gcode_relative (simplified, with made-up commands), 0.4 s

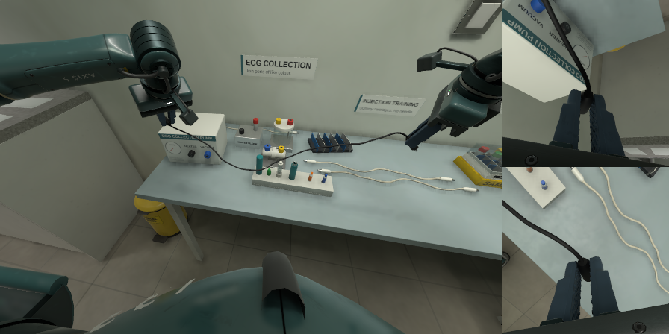R 483 -310 256, 28 4 -96, 83 -52 22, 12. L 505 283 249, 41 40 -82, -68 73 2, 12. Base. Camera 111 11 483, 72 9 -69, 12 -99 0

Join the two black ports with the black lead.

T1 G91 G1 X0.0 Y0.0 Z0.0 A0.0 B0.0 C0.0 S0.3
T2 G91 G1 X0.0 Y0.0 Z0.0 A0.0 B0.0 C0.0 S0.3
M100 (base) 13.9 44.5 0.0
